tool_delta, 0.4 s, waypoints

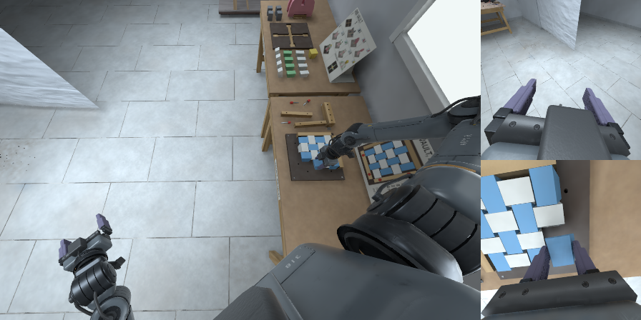R 435 825 305, 0 100 0, 7 0 -100, 46. L -508 570 -25, -71 44 55, 66 17 73, 94. Base. Head -36 69. Camera 926, 0 93 36, 100 0 0

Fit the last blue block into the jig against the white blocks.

R504502509500500505490 L500500500 B500500500
